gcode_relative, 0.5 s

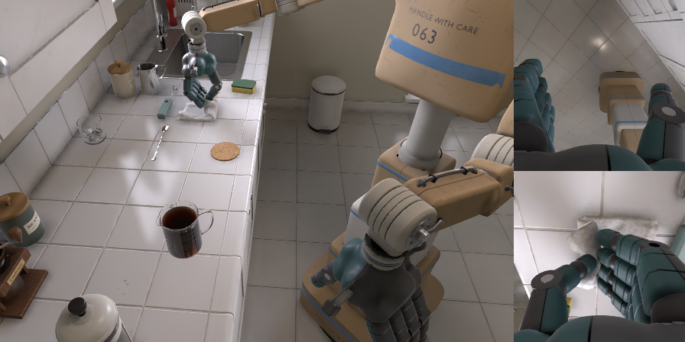R 355 -701 81, -2 2 -100, 73 -68 -3, 0, tips 0 -18 180, 43 8 183, 14 8 183, -14 8 183, -43 8 183. L 652 241 182, 0 0 -100, 0 -100 0, 156, tips 0 97 180, 43 -93 183, 14 -93 183, -14 -93 183, -43 -93 183. Camera 999 372 817, -48 -57 -67, -76 65 0

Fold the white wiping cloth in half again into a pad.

T1 G91 G1 X20.6 Y-19.7 Z-23.8 A2.0 B3.1 C0.1 S0.0
T2 G91 G1 X0.5 Y-0.6 Z-0.2
